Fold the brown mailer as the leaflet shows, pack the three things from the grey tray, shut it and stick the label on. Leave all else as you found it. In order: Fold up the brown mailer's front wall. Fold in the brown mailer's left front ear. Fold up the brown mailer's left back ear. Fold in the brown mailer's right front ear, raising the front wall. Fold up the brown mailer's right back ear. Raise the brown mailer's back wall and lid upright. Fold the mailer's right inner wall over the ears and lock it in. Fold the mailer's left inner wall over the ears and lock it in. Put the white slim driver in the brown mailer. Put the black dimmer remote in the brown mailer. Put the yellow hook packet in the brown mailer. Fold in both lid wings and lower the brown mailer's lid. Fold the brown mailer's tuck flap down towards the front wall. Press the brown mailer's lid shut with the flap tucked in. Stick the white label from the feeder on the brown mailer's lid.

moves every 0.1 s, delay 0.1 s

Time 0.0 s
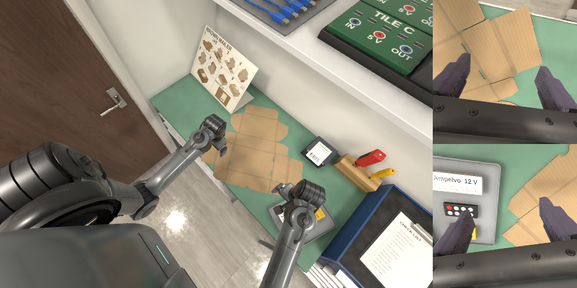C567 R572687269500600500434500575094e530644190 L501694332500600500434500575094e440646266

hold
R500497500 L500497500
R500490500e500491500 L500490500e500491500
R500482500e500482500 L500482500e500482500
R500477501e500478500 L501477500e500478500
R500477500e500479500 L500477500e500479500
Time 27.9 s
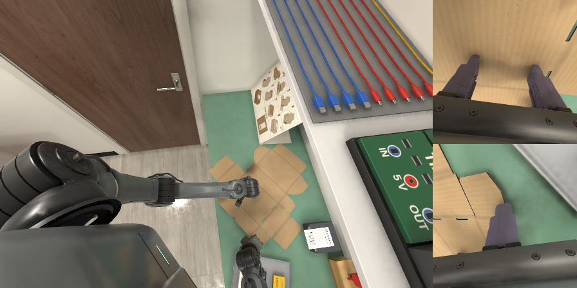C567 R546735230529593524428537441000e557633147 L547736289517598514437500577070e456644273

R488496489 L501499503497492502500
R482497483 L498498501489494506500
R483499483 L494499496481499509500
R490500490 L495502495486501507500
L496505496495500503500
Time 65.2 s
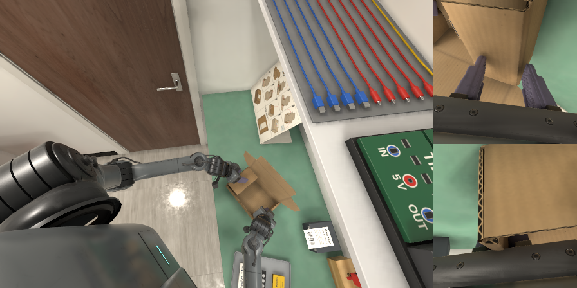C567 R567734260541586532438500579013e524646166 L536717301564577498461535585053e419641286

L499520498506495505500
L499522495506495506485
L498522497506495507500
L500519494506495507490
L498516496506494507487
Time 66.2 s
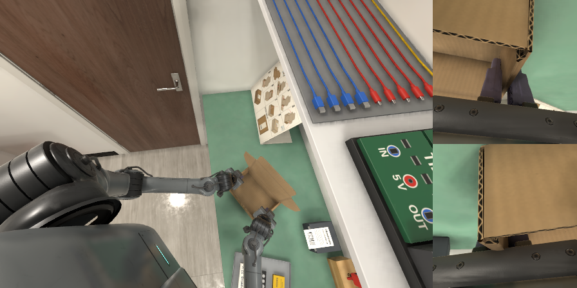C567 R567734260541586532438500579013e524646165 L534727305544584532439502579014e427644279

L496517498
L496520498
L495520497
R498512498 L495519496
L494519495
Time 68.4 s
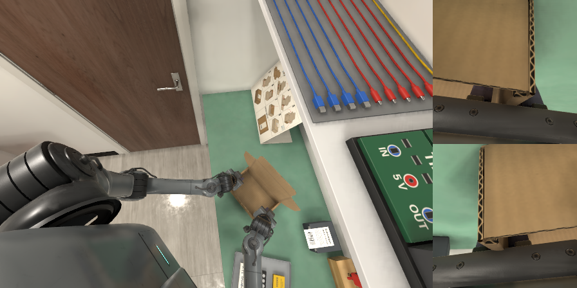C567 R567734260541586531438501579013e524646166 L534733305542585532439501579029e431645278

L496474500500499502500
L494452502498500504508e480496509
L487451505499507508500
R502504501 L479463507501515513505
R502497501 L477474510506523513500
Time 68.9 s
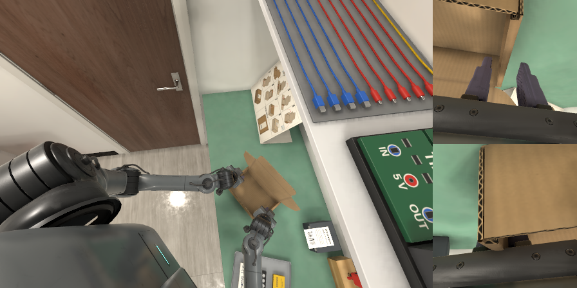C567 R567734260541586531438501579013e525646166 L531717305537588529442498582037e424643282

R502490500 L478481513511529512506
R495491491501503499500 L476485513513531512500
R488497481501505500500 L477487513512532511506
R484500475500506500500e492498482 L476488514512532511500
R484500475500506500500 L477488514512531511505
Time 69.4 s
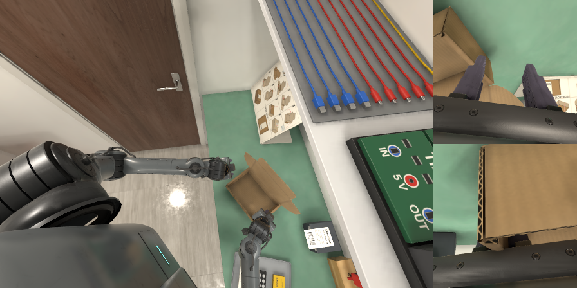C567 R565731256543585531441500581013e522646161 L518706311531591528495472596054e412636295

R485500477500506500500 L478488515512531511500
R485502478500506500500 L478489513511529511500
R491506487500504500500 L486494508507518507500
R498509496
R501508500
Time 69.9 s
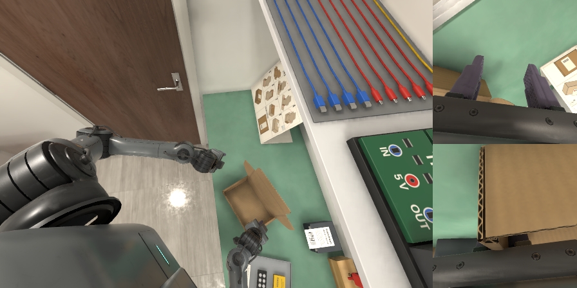C567 R557732244546585526450500587013e517644154 L507699318530590531548458577059e405625309

R500506500500500501512
hold
hold
hold
R500504499501500498504
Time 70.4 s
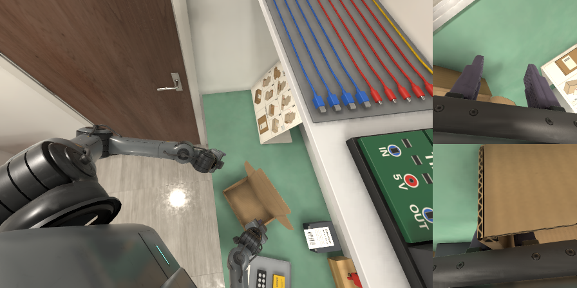C567 R558733244545586526450500587025e517644155 L507700318530590531548458577059e405625309

R500502499 L499500500
R499497498500500499500
R499476498499500500500
R499455496498499502508
R496457486494495507500
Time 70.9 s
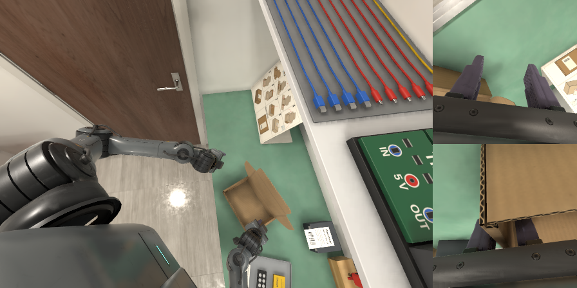C567 R557728244545586526450500587029e517644153 L507699318530590531548458577059e405625309

R491471474490490511507
R486487463489483510500
R480499455489478509508
R475505447489476508500
R473506442489475507507
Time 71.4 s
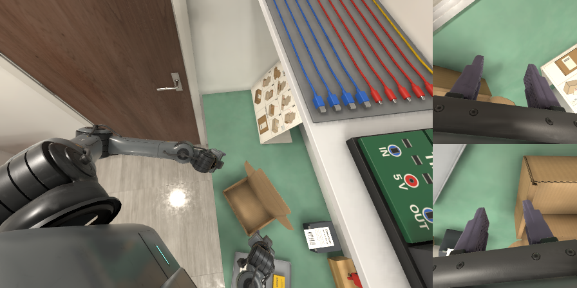C567 R552715231527594520434503575050e517638135 L507699318530590531548458577059e405625309

R472506437489475507500
R472506435489475508507e485471464
R472506436489475508500
R475505443490477507500
R484504465494486505500
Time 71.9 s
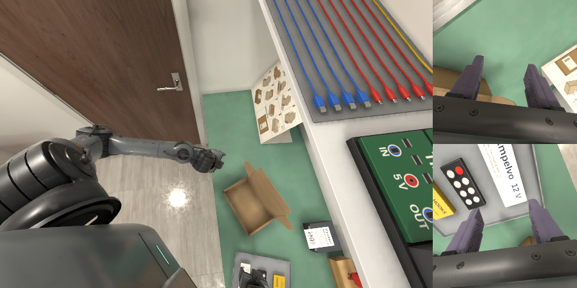C567 R535718194505600505405503530066e510623114 L507700318530590531548458577059e405625309

L500500500
hold
R500500501
hold
hold
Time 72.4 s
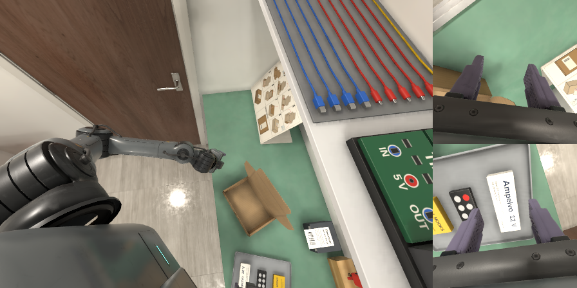C567 R531719185500600500402500518066e509619111 L507700318530590531548458577059e405625309

R500500501 L501500501
R501500502
hold
hold
hold
R501513507
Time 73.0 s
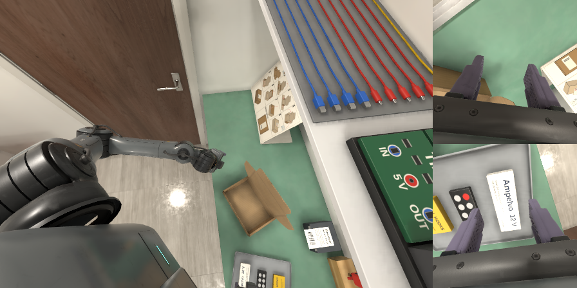C567 R531719186500600500402500518066e509619111 L507700318530590531548458577059e405625309

R502527513
R502532511
R501531504
R500523500
R500512500
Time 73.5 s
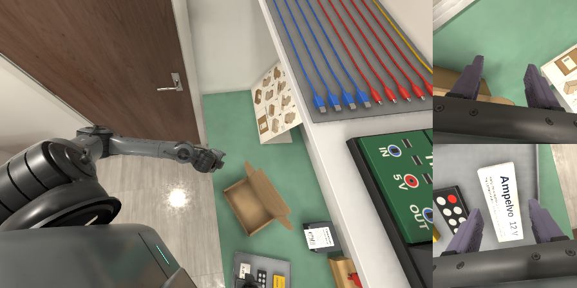C567 R532731190500600500402500518066e513626118 L507700318530590531548458577059e405625309

R500505500
hold
hold
R500500500500500500470
R500500500
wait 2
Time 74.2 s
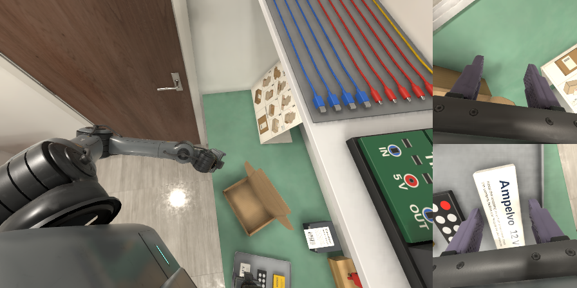C567 R532736190500600500402500518066e513628119 L507700318530590531548458577059e405625309

hold
hold
R500499500
R500494500
R500487500
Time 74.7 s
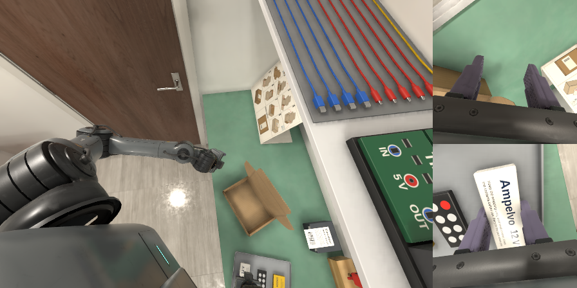C567 R532736190500600500402500518043e513628119 L507700318530590531548458577059e405625309

R500478500500500500504
R500472500
R500481500
hold
hold
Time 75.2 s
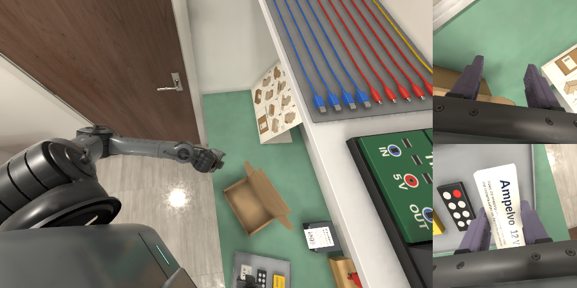C567 R532725190500600500402500518043e511624115 L507700318530590531548458577059e405625309

R500500500
hold
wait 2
Re512500498
Re524499497
R502499500e528499497
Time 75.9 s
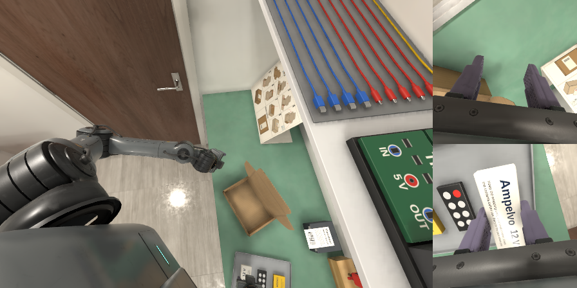C567 R531725190500600500402500518043e514624115 L507700318530590531548458577059e405625309

R501499502e525499499
R509490519500508500500e502510512
R519478540500517500500
R522474550500522500500
R521477548499523500500
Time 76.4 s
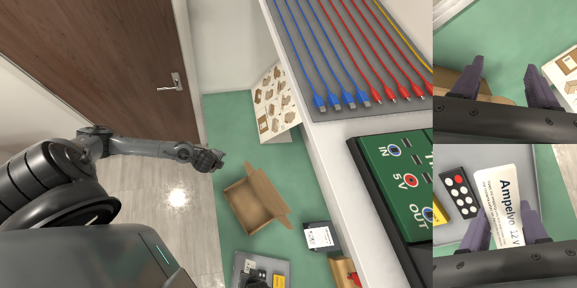C567 R536721198500600500405500530043e517628120 L507700318530590531548458577059e405625309

R515485543499520500500
R508492541500516500500
R502496547500513500500
R498496556501512500500
R494496565501512499500
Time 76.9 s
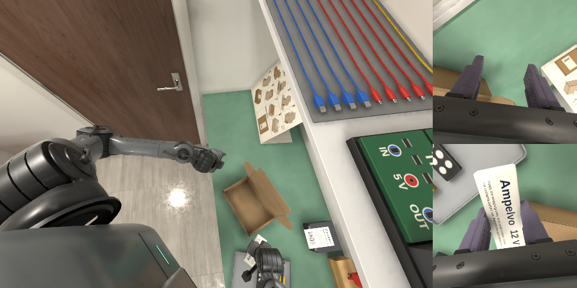C567 R543713221500600499420500559043e509641144 L507700318530590531548458577059e405625309

R492496569500512500500
R492497569500512500500
R490498568501512500500
R491501561501512500500
R492505554501511500500
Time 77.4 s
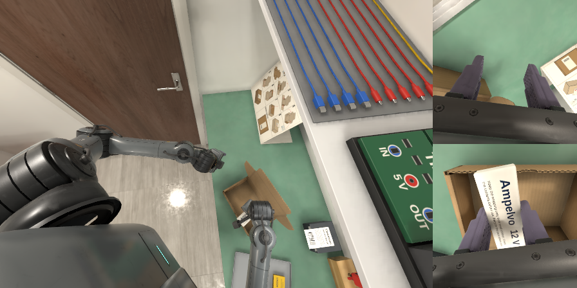C567 R539712261500600499438500578043e521646173 L507700318530590531548458577059e405625309

R492516542500509500500
R493528531500507500500
R495541518e508492528
R498550506
R500540499
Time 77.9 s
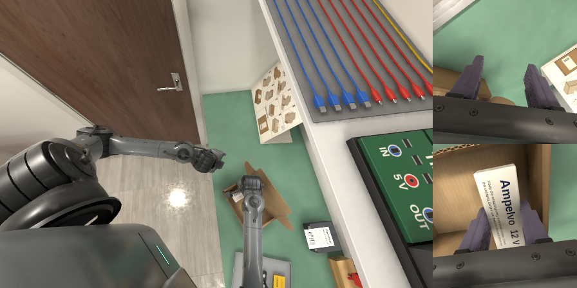C567 R535724282500600499450501587043e526642197 L507700318530590531548458577059e405625309

R499520498501500501510
R500508498501500500507
R500503499
hold
hold
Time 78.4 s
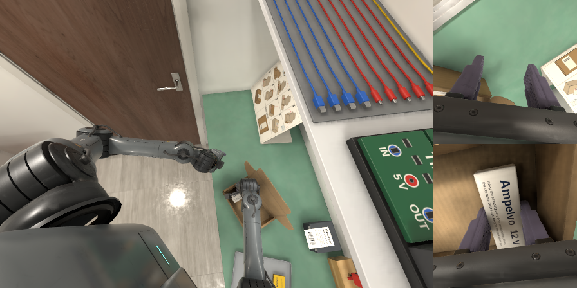C567 R536736282500600500450500587045e527641202 L507700318530590531548458577059e405625309

hold
R500498499
R500479500
R500456499
R504451490499498500503
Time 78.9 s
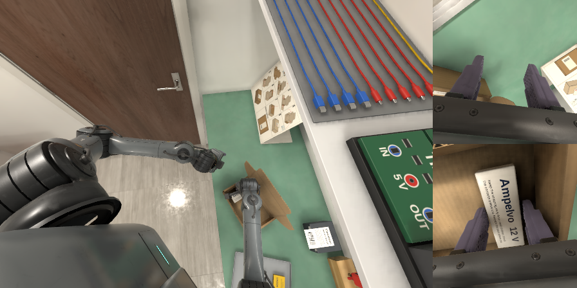C567 R535732282500600500450500587050e526641199 L507700318530590531548458577059e405625309

R508459477499496500504
R511473463500493500500
R514487453500490500506
R516496443499488500500
R518500436499488500500
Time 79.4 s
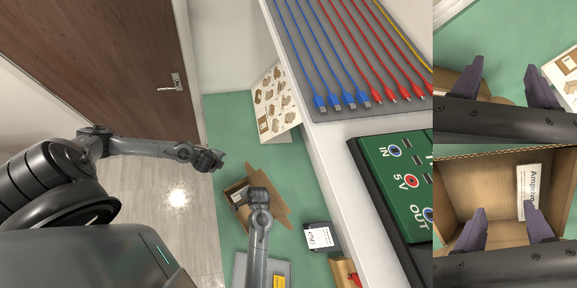C567 R540713267500600501441500581056e523646179 L507700318530590531548458577059e405625309

R519503430499488500500
R520504427499487500504
R518504430500487500500
R515504436500488500500
R511503445499487500500
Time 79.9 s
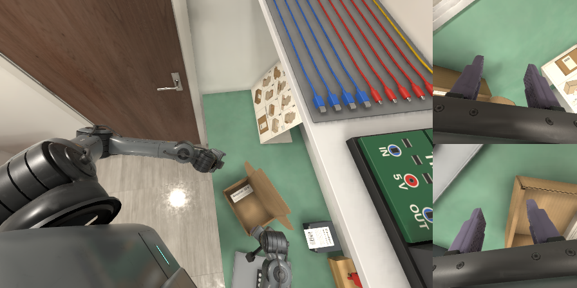C567 R549714233500600500425500566060e511643151 L507700318530590531548458577059e405625309

R507503453499486500500e486490478
R502505452500483500500e492488473
R499507445500480500500e497482462
R496509438499478500500e505475451
R495510438499478500500
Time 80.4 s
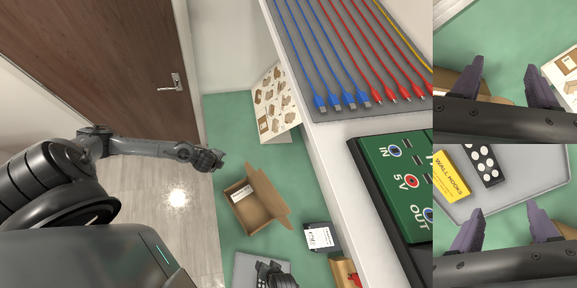C567 R552716203500600501409500541060e504635134 L507699318530590531548458577059e405625309

R496507458500486500500
R498503484
hold
R500500501500500500500
R500501500
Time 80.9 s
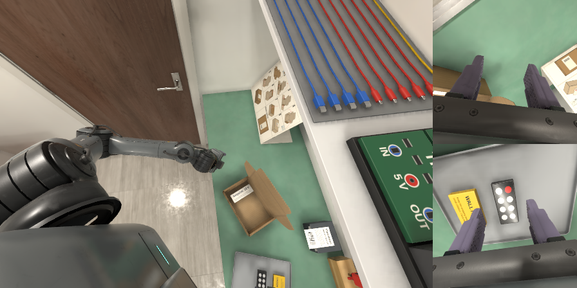C567 R550719182500600500401500517060e508626118 L507699318530590531548458577059e405625309

R501511506
R502523514500501500500
R502530513
R501532506
R500525501
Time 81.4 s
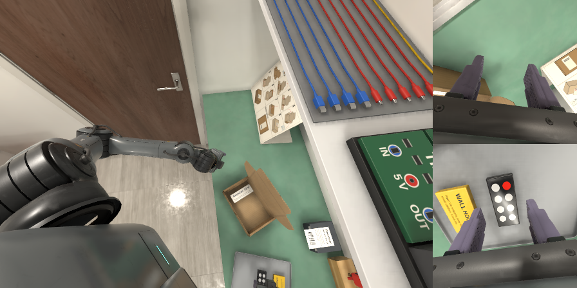C567 R551728186500600500402500518060e513629121 L507699318530590531548458577059e405625309

R500514500
R500506500
hold
hold
R499500500500500500472
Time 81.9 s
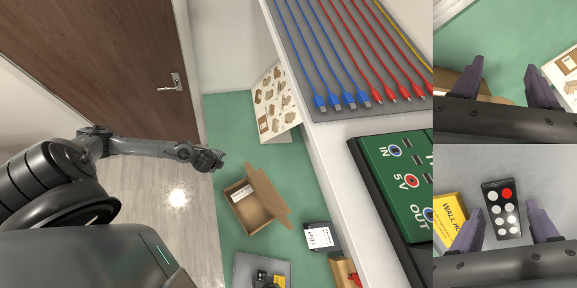C567 R551736186500600500402500518060e516630122 L507699318530590531548458577059e405625309

hold
R500500500
hold
hold
hold
hold
